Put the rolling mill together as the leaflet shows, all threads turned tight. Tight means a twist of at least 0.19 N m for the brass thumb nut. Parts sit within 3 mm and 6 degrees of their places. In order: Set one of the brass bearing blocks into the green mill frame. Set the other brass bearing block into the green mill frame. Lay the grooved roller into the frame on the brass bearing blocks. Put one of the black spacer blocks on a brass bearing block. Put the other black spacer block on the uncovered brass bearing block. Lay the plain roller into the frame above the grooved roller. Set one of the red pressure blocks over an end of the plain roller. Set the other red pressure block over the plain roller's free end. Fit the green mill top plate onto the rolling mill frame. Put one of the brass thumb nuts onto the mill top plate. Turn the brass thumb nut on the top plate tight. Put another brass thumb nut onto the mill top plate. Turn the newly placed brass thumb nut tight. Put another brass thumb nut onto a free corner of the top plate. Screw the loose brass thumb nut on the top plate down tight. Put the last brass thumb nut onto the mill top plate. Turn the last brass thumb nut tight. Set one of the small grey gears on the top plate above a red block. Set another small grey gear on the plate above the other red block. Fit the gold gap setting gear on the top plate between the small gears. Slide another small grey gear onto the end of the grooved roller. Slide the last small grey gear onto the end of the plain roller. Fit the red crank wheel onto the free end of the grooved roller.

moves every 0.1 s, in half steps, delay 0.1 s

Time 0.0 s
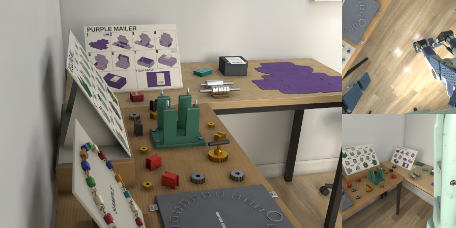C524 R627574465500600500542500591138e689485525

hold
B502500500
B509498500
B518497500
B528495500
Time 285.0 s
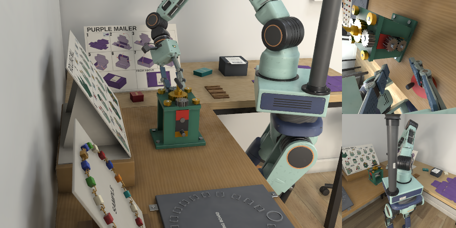C524 R507628591529573438436563544058e548514634

R516506517523538456530
R518506517526538457500
R518506517528538456500
R518506517528538456500
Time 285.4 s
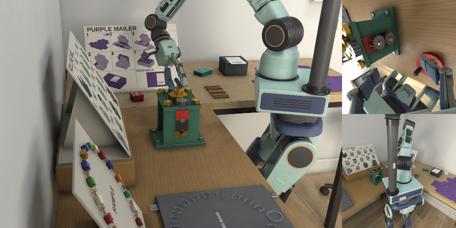C524 R510630595535573441477568570101e544513628

R515508515528538458500
R515508515528538458500
R518508517531538459500
R516508517532538461500
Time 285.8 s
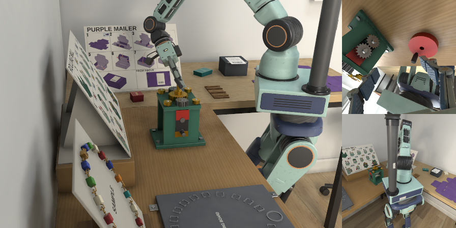C524 R514631599543572445520551583101e540513623

R515506515532538461500
R515506515531536464500
R514508514529534466500
R512506513524526473500
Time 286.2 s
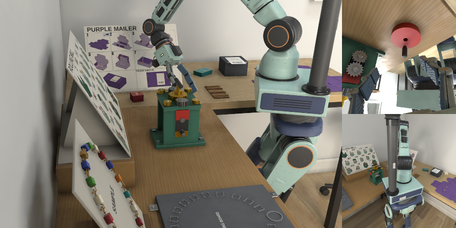C524 R517633602548571449555520581101e536514619

R508504510517516482500
R504502505510508492500
hold
hold
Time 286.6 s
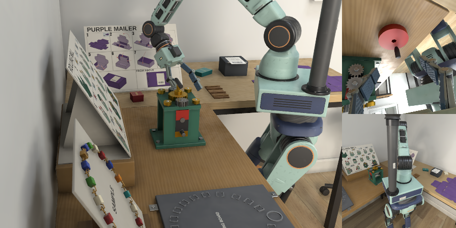C524 R519634604552571452568500573101e534515616

R500520500499500498500
R500540500
R500552500499502498500
R500552500
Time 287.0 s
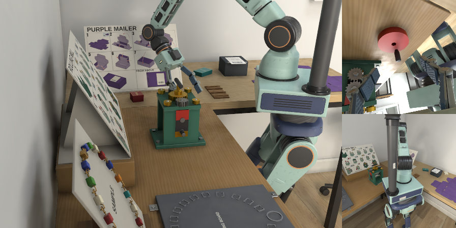C524 R519638604552570452568499573101e531518617

R500554500
R500552500
R498544501
R500530500
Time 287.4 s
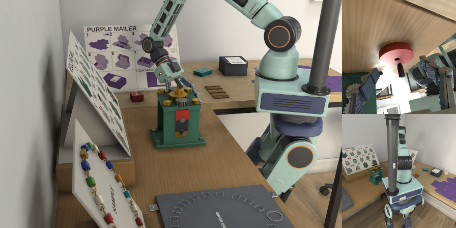C524 R519650604552570451569499573101e526526620

R500516500
hold
hold
R500498500500500500460
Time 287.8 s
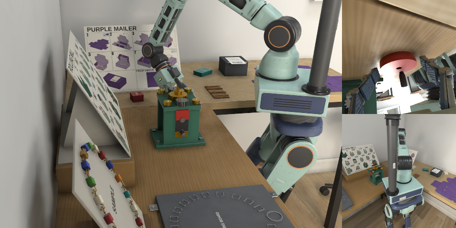C524 R519654604552570451569499573101e525529621

R500500500500500500460
R500500500500500500460
R500500500500500500460
R500500500500500500490
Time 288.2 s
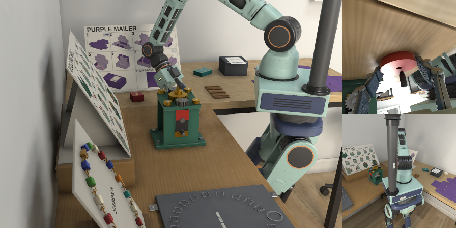C524 R519654604552570451569499572083e525529621

R500500500500500500490
R500500500500500500490
hold
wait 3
R513486499505500502500
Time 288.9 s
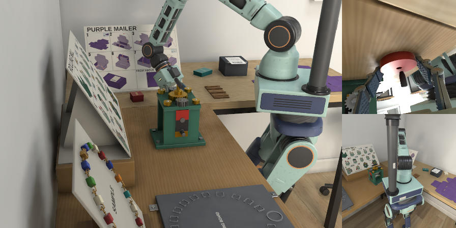C524 R519654604552570451569499572083e525529621

R528472495512500502500
R548462485519502505500
R558456474526504506500
R558450463530504505500
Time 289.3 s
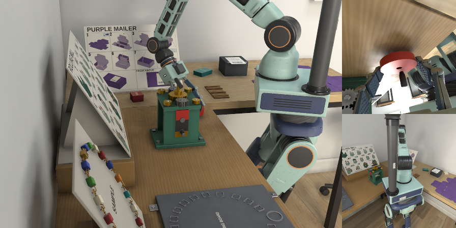C524 R527648602549577459570494571083e533514612

R552446453530504505500
R543446446529504508500
R537444442529504508500
R531444438529506508500
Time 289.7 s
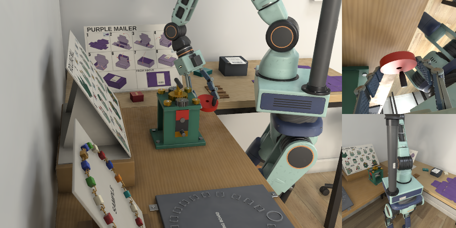C524 R536638593543586474573483567083e545499599

R523444434530506509500
R518446434528506510500
R513448432526508511500
R510450429526508511500
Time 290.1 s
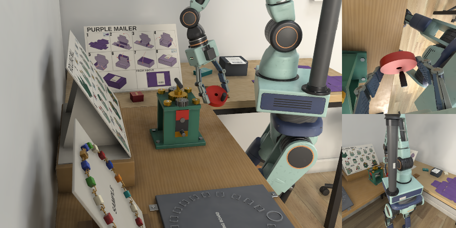C524 R542626579535593494577475559083e567487584

R507452428526508511500
R500454426527508513500
R498456425526508515500
R492458423526508515500
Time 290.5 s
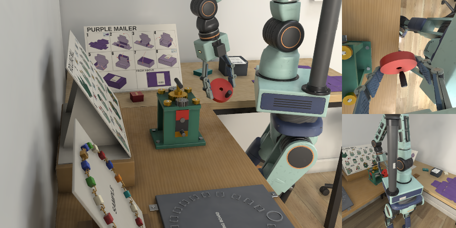C524 R544615563526596513583471548083e581484579

R489462420526508515500
R483468421524508516500
R478474420522508517500
R471482419523508519500
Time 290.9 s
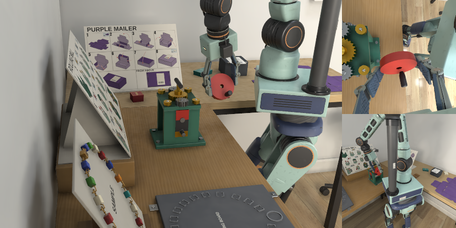C524 R541606546515594531588474538083e579485573

R463494420525508520500
R455510426524506521500
R449524434522506521500
R444538447522506523500
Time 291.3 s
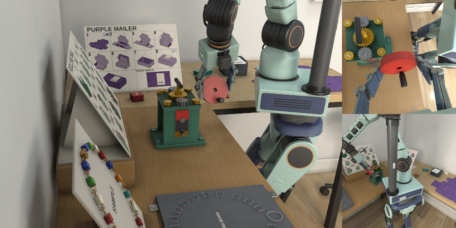C524 R534605528504588548594480529083e566492558

R443552461522504523500
R444562475522504521500
R449564486520502522500
R459552495514502518500
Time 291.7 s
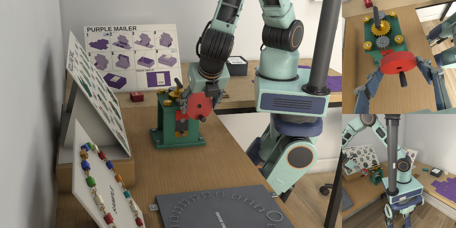C524 R522616519492578563597492522083e556506538

R472536501510500513500
R484518504
R496504502501500502500
hold
